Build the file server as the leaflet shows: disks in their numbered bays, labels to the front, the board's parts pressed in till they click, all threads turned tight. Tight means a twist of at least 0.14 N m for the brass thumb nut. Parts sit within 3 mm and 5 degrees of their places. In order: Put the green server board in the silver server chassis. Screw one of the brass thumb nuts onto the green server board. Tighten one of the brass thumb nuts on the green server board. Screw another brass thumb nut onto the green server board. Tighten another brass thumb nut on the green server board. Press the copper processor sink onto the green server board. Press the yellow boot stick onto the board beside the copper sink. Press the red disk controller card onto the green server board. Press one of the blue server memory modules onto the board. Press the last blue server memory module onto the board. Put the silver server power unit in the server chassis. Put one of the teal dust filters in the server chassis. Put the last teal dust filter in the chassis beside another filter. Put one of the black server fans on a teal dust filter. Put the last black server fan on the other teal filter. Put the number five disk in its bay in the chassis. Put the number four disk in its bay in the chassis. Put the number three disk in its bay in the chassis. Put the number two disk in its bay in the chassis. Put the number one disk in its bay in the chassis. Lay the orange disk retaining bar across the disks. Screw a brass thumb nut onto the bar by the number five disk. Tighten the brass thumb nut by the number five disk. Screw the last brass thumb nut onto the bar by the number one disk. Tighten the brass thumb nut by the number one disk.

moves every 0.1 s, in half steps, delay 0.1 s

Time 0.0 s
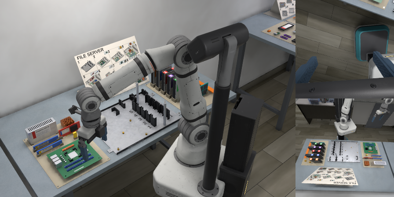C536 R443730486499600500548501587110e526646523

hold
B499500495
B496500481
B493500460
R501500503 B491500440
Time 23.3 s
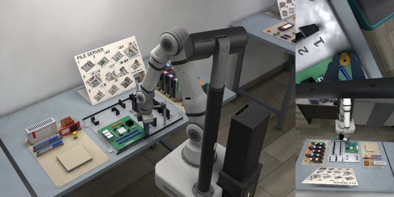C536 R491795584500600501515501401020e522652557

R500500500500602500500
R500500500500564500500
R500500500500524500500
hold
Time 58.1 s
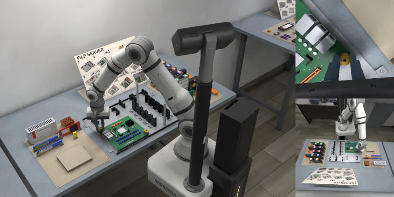C536 R431795589499600500400499507019e487666564

R500502500500610500500
R500502500500612500500
R500502500500612500500
R500502500500610500500
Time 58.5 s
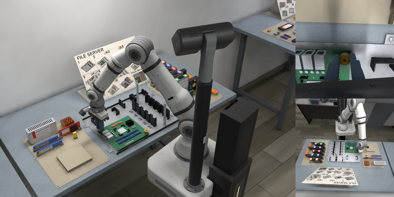C536 R431795589499600500437499578019e487666564

R500502500500610500500
R500502500500610500500
R500502500500610500500
R500502500500610500500
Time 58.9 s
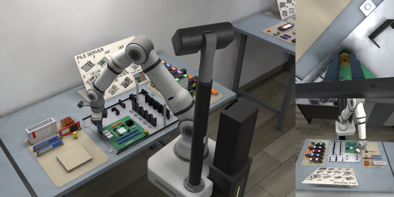C536 R431795589499600500513500599019e487666564

R500502500500612500500
R500502500500612500500
R500502500500610500500
R500502500500610500500
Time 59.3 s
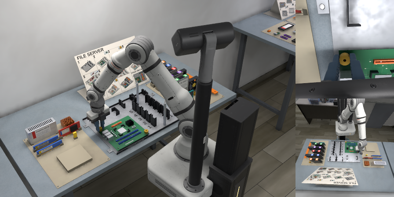C536 R431795589499600501582500558019e487666564

R500502500500610500500
R500502500500610500500
R500502500500610500500
R500502500500610500500
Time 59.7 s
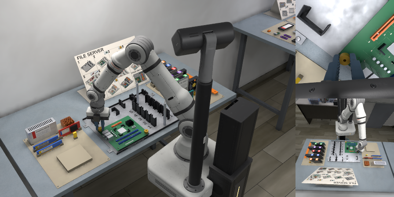C536 R431795589499600501598501481019e487666564

R500502500500610500500
R500502500500612500500
R500502500500612500500
R500500500500610500500
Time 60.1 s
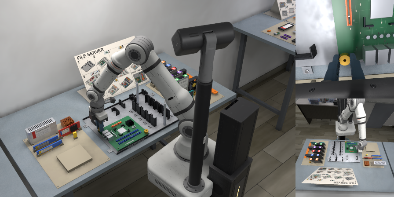C536 R431795589499600501553501415019e487666564

R500500500500602500500
R500500500500564500500
R500500500500524500500
hold
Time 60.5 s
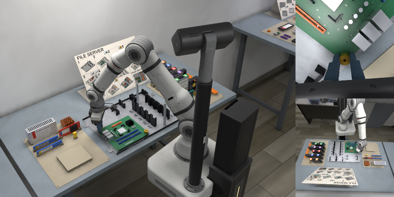C536 R431795589500600501488501401019e487666564

hold
R500502500500454500510
R500502500500408500509
R500502500500390500500
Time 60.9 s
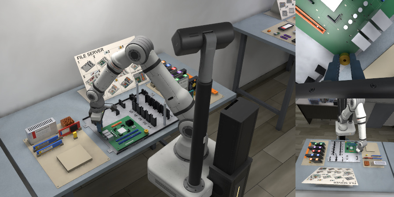C536 R431795589500600501498501400019e487666564

R500500500500390500500
R500498500500390500500
R500498500500390500500
R500500500498390499500
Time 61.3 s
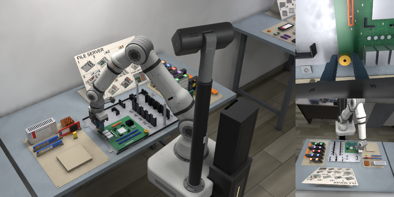C536 R431795589499600501571501430028e487666564

R502500501498390499500
R502500501500390500500
R500500500500390500500
R500500500500390500500
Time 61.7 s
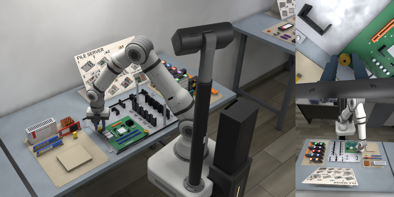C536 R431795590499600500600501504028e487666564

R500500500500390500500
R500498500500390500500
R501498498500390500500
R500500500500390500500
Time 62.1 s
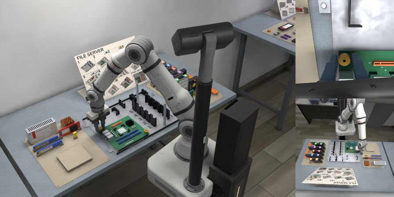C536 R431795590499600501565500576028e487666564

R500500500500390500500
R500500500500390500500
R500500500500390500500
R500500500500390500500
